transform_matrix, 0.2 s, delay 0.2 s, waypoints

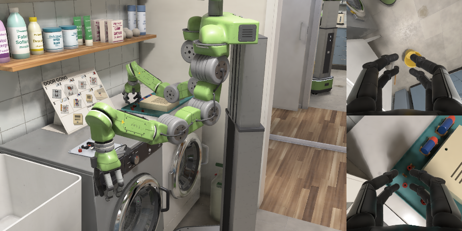R 418 -599 917, 9 -49 -86, -99 -17 -1, 23, tips 18 -20 146, 18 19 147, -18 19 147, -18 -19 147. L 450 513 950, -5 6 -100, -55 83 8, 24, tips 18 20 147, 18 -20 146, -18 -20 146, -18 20 146. Base. Camera 321 1528 1573, -7 -94 -34, -100 7 0
right matrix: 0.142 -0.986 0.088 0.418 -0.853 -0.167 -0.494 -0.599 0.502 -0.005 -0.865 0.917; gripper: 0.023; thumb: 0.018 -0.020 0.146; index: 0.018 0.019 0.147; middle: -0.018 0.019 0.147; ring: -0.018 -0.019 0.147
left matrix: -0.833 -0.552 -0.046 0.450 -0.553 0.830 0.064 0.513 0.003 0.079 -0.997 0.950; gripper: 0.024; thumb: 0.018 0.020 0.147; index: 0.018 -0.020 0.146; middle: -0.018 -0.020 0.146; ring: -0.018 0.020 0.146
base: 0.000 0.000 0.000

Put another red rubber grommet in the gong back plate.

right matrix: 0.100 -0.993 0.065 0.418 -0.859 -0.119 -0.497 -0.596 0.502 -0.006 -0.865 0.910; thumb: 0.018 -0.019 0.146
left matrix: -0.831 -0.554 -0.051 0.450 -0.556 0.829 0.065 0.513 0.006 0.082 -0.997 0.949; gripper: 0.023; index: 0.018 -0.020 0.147; middle: -0.018 -0.020 0.147; ring: -0.018 0.020 0.147
base: 0.001 0.000 0.000
